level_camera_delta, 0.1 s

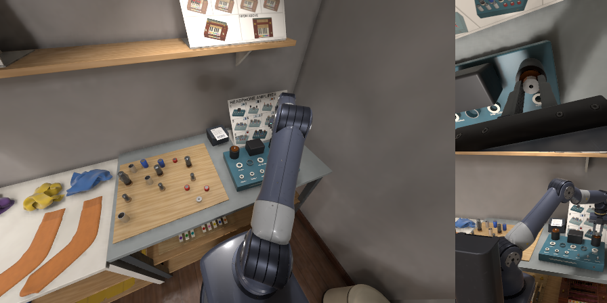R 278 583 684, 0 100 0, 94 0 34, 25. Base. Camera 1567, 0 72 70, 100 0 0

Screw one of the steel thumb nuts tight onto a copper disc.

R500500500500502500513 B500500500
